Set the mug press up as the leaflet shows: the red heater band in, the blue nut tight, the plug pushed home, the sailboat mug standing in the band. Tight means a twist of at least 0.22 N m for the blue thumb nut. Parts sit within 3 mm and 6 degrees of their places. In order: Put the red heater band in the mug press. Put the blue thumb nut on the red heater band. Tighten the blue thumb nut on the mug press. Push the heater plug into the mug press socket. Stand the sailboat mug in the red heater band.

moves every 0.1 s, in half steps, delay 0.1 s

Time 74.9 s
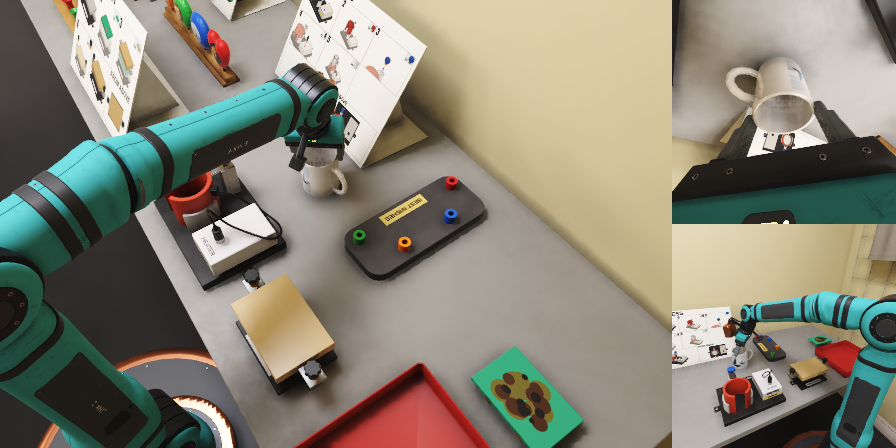C555 R491699436503594534400500509080

hold
hold
R498476498
R498452496500502500500
R492418495500510500500
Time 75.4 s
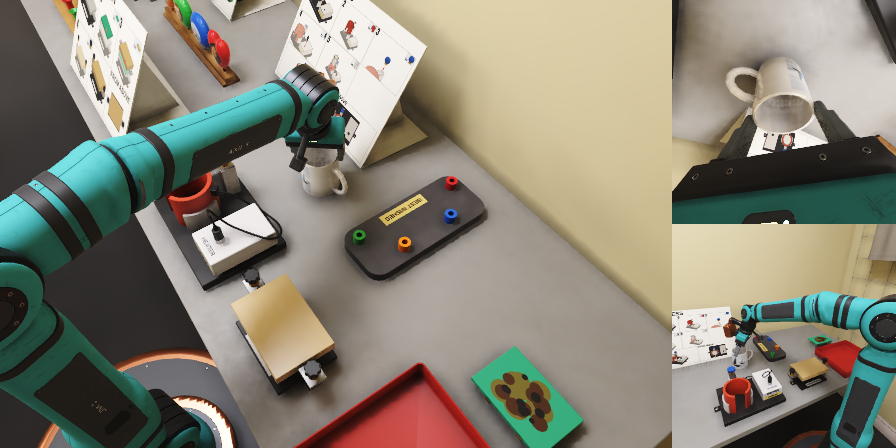C555 R491698436503594534400500509080

R483394491500522500500
R469388489500540498500
R455390484502554498500
R443406481502562500500
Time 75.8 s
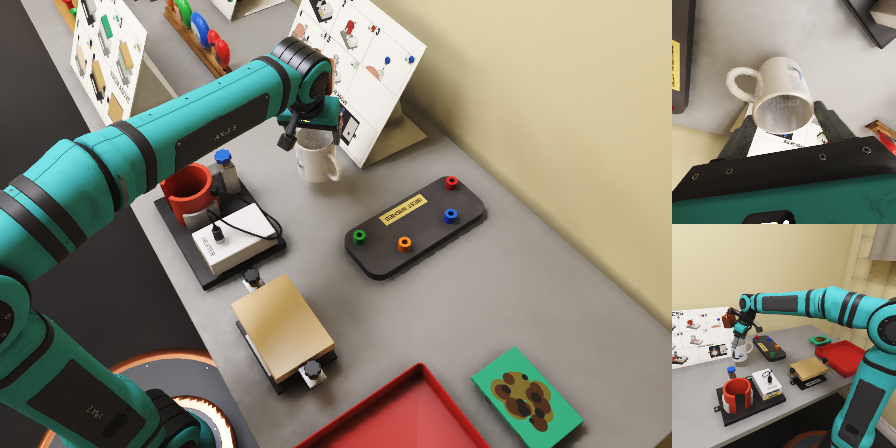C555 R488681435508594533403500524080

R435418478502564499500
R427432475500566500500
R421440474502566499500
R415452472500566500500
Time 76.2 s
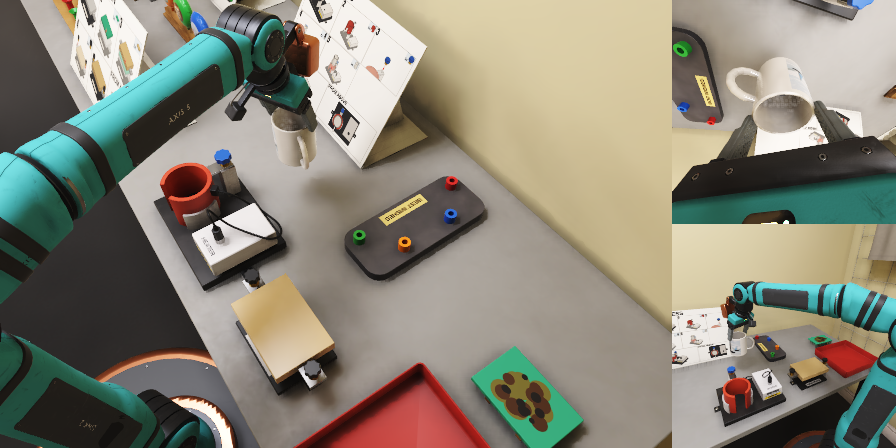C555 R477668431520594527419500559080

R409458471501566502500
R408466470501566501500
R406470469502566501500
R404474467500566500500
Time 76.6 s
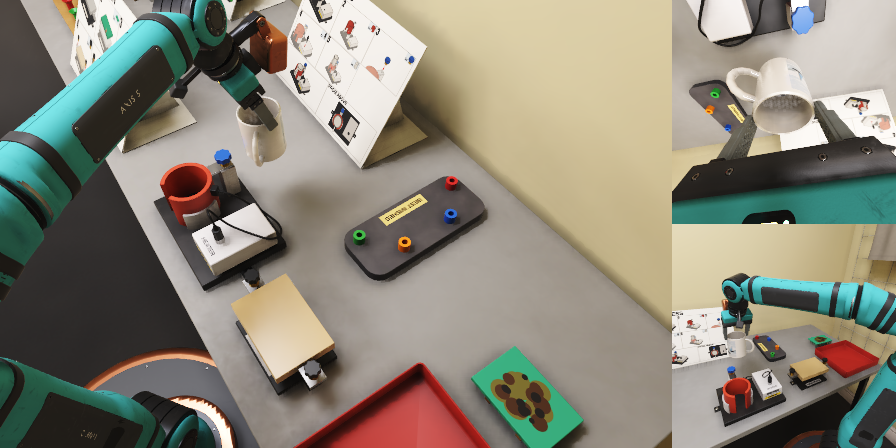C555 R462662427529594518448500586080

R402478468500566500500
R400484469500566500500
R399490469499566502500
R400500468500566502500
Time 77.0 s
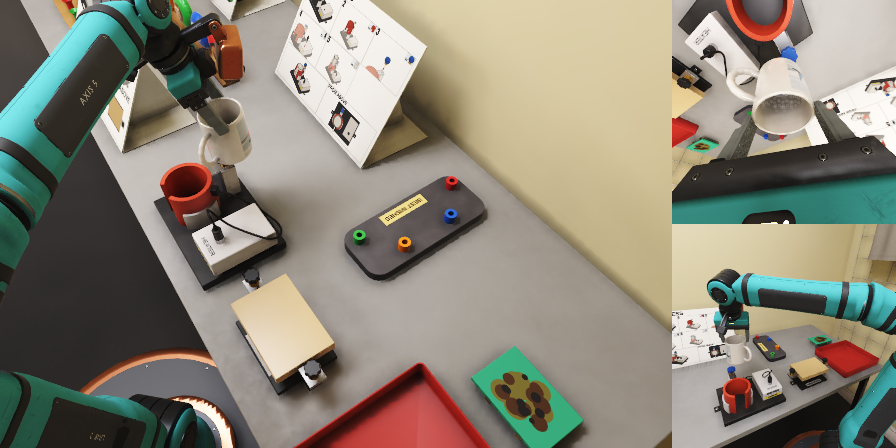C555 R445658421535594506485499599080

R403512468500564502500
R414534472500554502500
R430554479498540502500
R455560486498524502500
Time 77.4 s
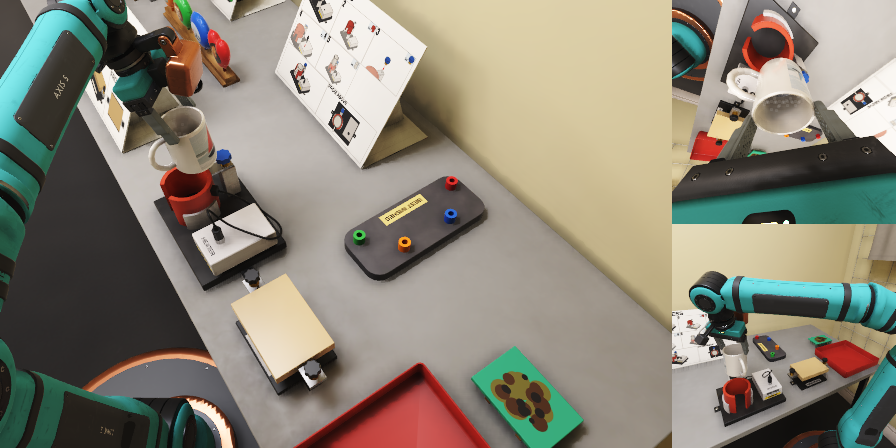C555 R430662416534594494521498598080

R478554493
R493532496
hold
hold
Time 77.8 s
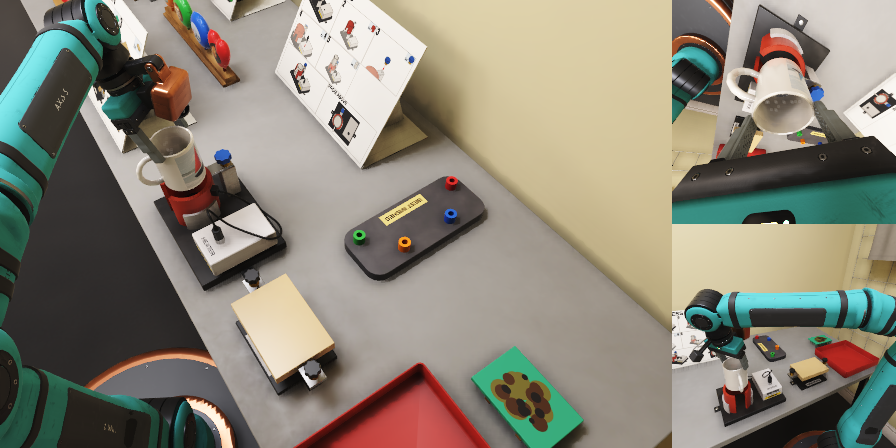C555 R426670415533594491528499596080

hold
R498502499499500502500
R498508499500500506500
R498514499
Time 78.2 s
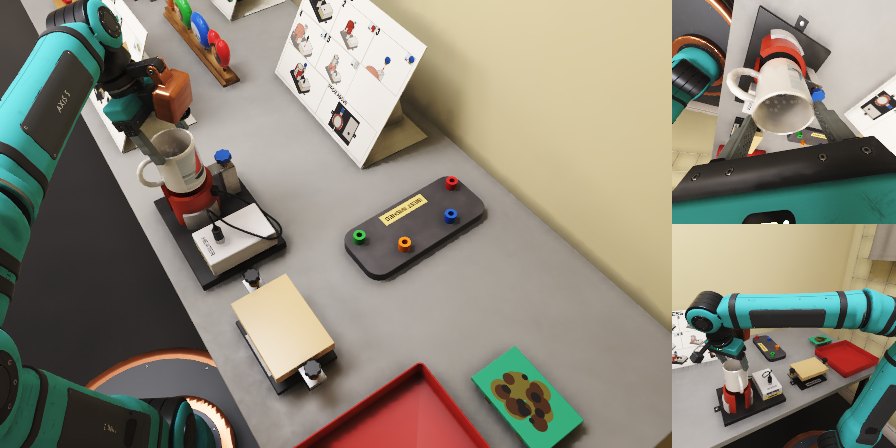C555 R426671415532594491528500596080

R498514499
R498518499
R498520499
R499528498
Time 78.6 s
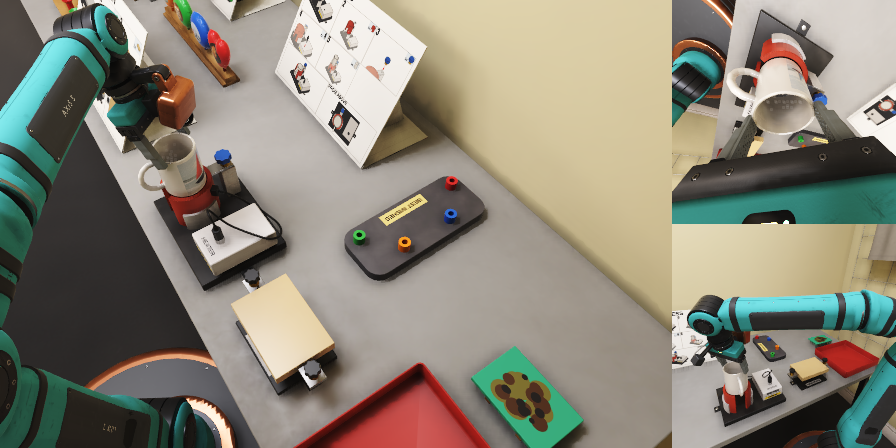C555 R425675416530595491528500596080

R499532496
R499536496
R498536499
R498536499
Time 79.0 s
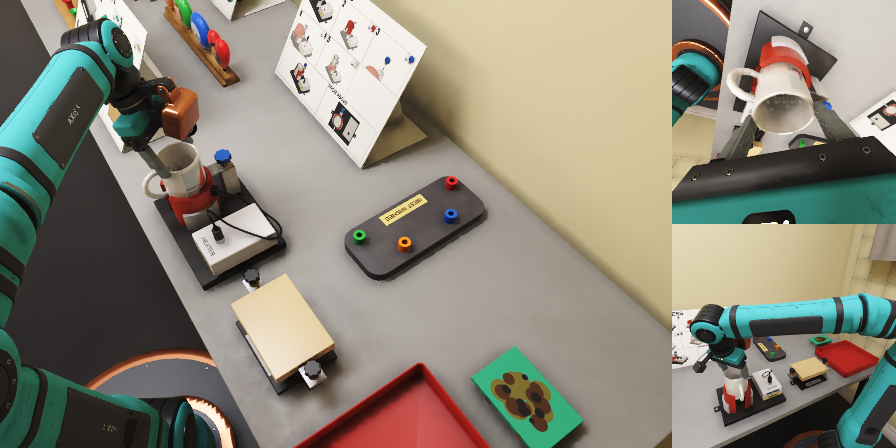C555 R425681415530595491528500596080

R498536499
R499536496
R499536496
R499534498
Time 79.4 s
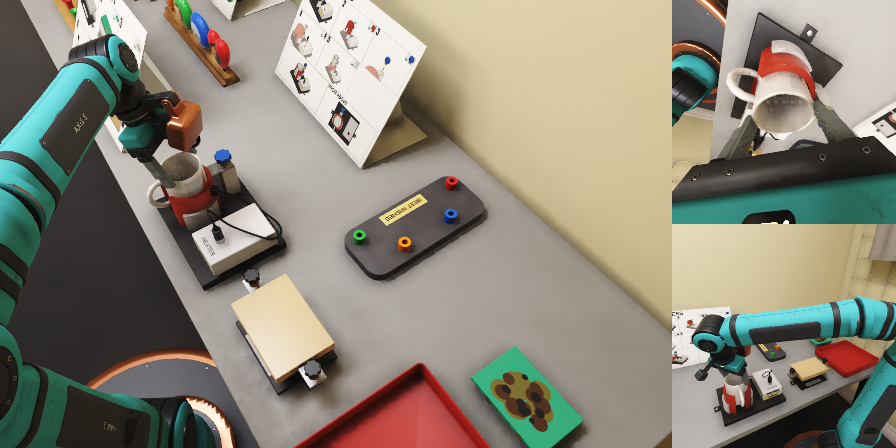C555 R425688415530595491528500596080

R498528499
R498522499
R498514499
R499508498
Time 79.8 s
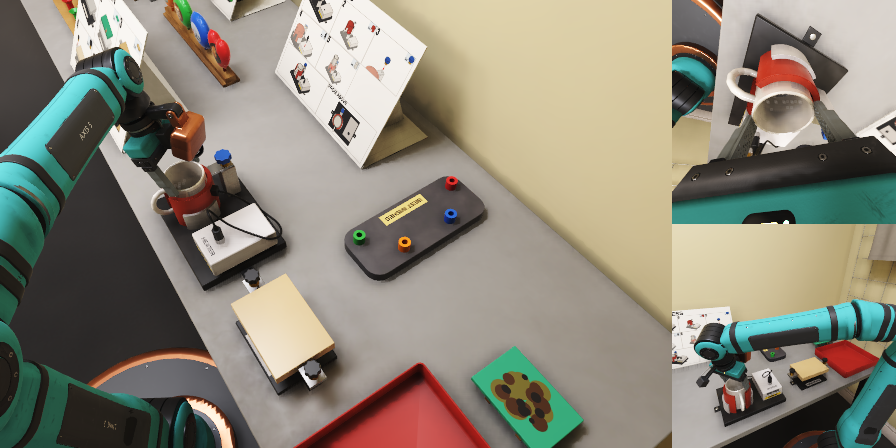C555 R425693416530595491528500596080

R499506496
hold
hold
hold
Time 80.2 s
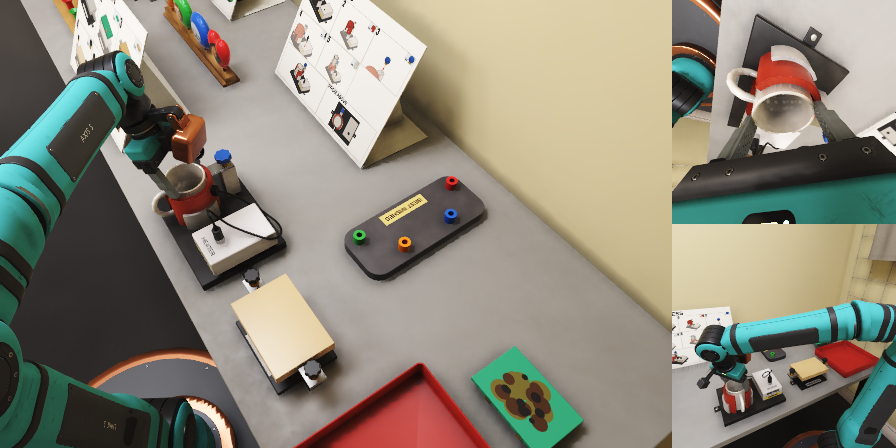C555 R425694415530595491528500596080

R499496498
hold
hold
R498496499
R498498499500500500519
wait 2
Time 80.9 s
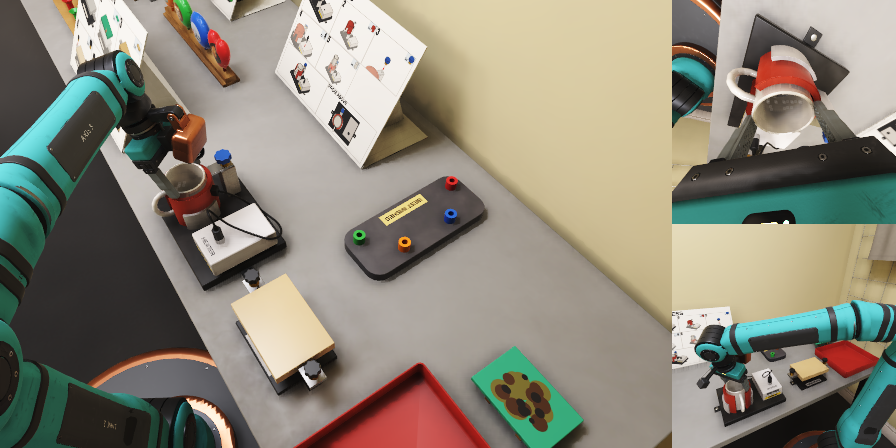C555 R425694416530595491528500596095

hold
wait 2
R499484498
R499468498
R497442497
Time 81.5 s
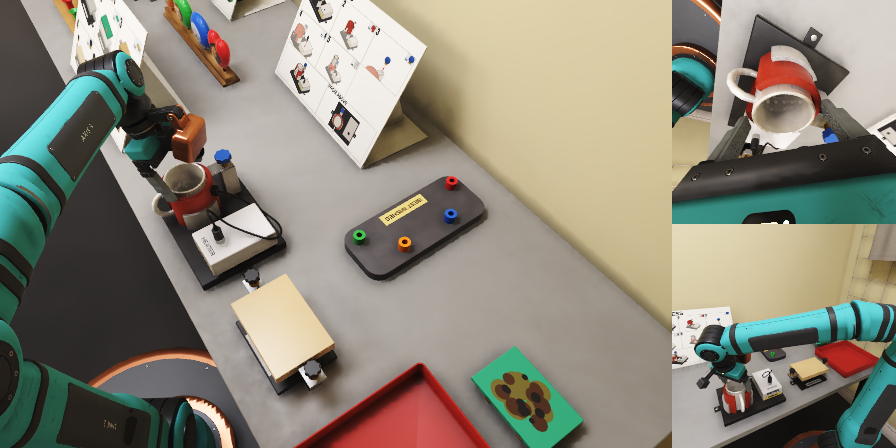C555 R425693416530595491528500596099

R493424498
R490408501
R488402501
R486406502
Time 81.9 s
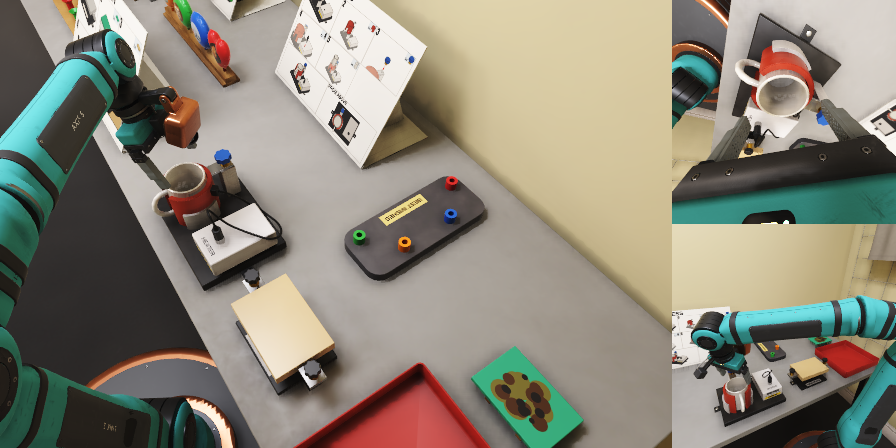C555 R425680416530595491528500596099

R488418501
R490438501
R492454500
hold
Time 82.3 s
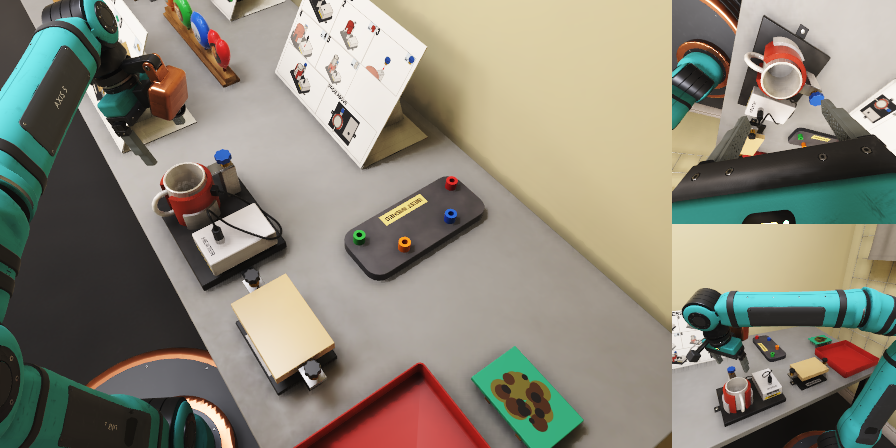C555 R423667416530595491528500596099

R498486499
hold
hold
hold
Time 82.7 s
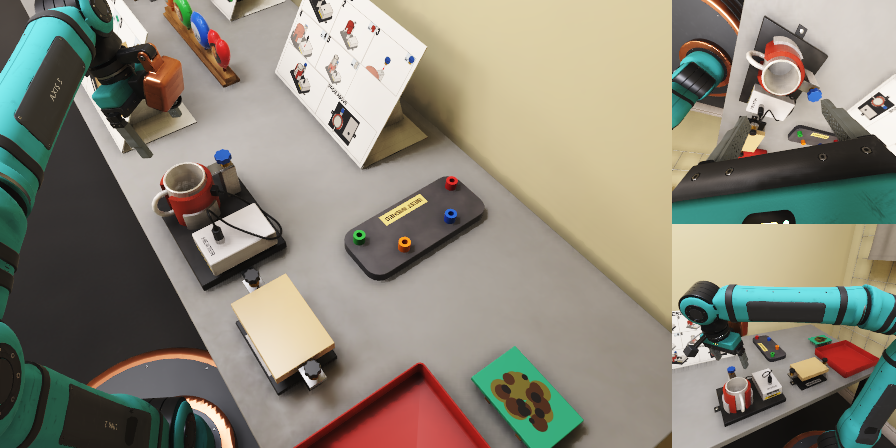C555 R423665416530595491528500596099

hold
hold
hold
hold
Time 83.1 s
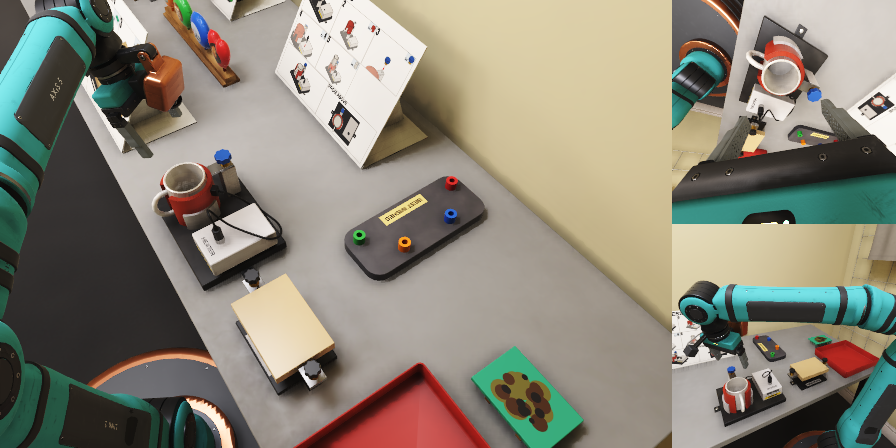C555 R423665416530595491528500596099

hold
hold
hold
hold
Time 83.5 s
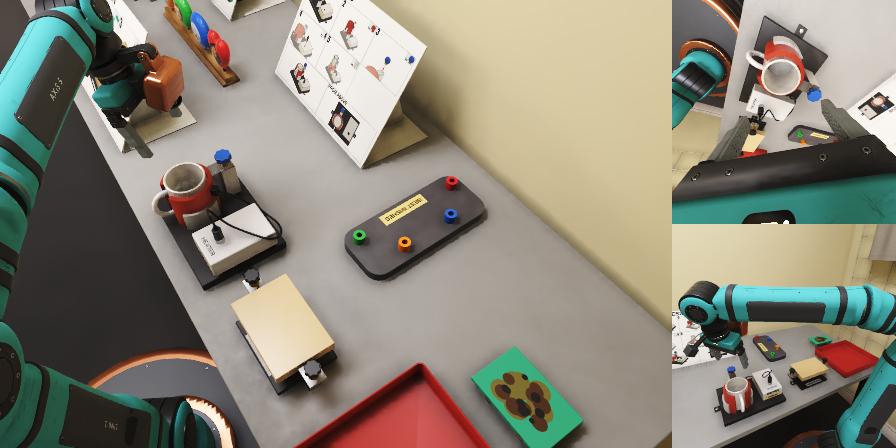C555 R423665416530595491528500596099

done
